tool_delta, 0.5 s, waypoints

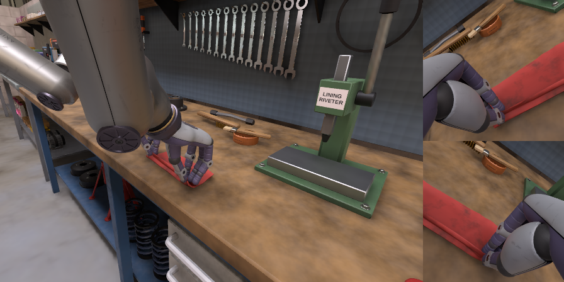R -43 246 423, -1 99 12, 70 -8 71, 0, tips 16 44 137, 23 55 138, 6 55 138, -12 53 134. L -151 244 543, 11 99 -1, -72 7 -69, 0, tips 17 -45 137, 23 -58 139, 5 -57 138, -12 -53 134. Camera 274, 2 36 93, 100 -5 0

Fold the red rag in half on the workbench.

R499494498500500500548t500472500i502527500m500529500r498531500 L500505498500500500547t500528499i502473499m500473500r497472500
